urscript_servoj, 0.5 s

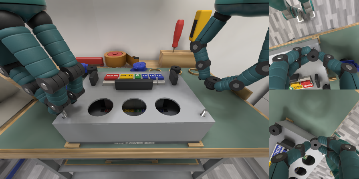R joints 109 65 -96 129 96 -68 -131, 350 -141 128, 1 2 -100, -82 -57 -2, 14, tips 0 -16 144, 12 16 146, -12 16 146. L joints 128 57 -116 135 -80 51 163, 301 113 123, -2 -4 -100, 33 94 -5, 15, tips 0 16 145, 12 -15 146, -12 -17 146. Torso joints 472. Base. Head 0 37. Camera 195 0 217, 80 0 -60, 0 -100 0
servoj([1.9106, 1.1338, -1.6797, 2.2512, 1.6804, -1.1937, -2.2840]) # right
rq_move(226) # right
set_thumb([0.000, -0.016, 0.144]) # right
set_index([0.012, 0.016, 0.146]) # right
set_middle([-0.012, 0.016, 0.146]) # right
servoj([2.2336, 0.9949, -2.0250, 2.3624, -1.3908, 0.8868, 2.8422]) # left
rq_move(225) # left
set_thumb([0.000, 0.016, 0.145]) # left
set_index([0.012, -0.015, 0.146]) # left
set_middle([-0.012, -0.017, 0.146]) # left
set_torso([0.472])
set_base([0.000, 0.000, 0.0000])
set_head([-0.0015, 0.6475])

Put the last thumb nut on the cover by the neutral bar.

servoj([1.9164, 1.0580, -1.6329, 2.3581, 1.6617, -1.1994, -2.7714]) # right
rq_move(254) # right
set_thumb([0.000, -0.007, 0.141]) # right
set_index([0.012, 0.008, 0.144]) # right
set_middle([-0.012, 0.009, 0.144]) # right
servoj([2.2375, 0.9971, -2.0237, 2.3647, -1.3894, 0.8888, 2.8431]) # left
rq_move(254) # left
set_thumb([0.000, 0.006, 0.141]) # left
set_index([0.012, -0.009, 0.144]) # left
set_middle([-0.012, -0.008, 0.144]) # left
set_base([0.000, 0.000, 0.0003])
set_head([-0.0024, 0.6455])
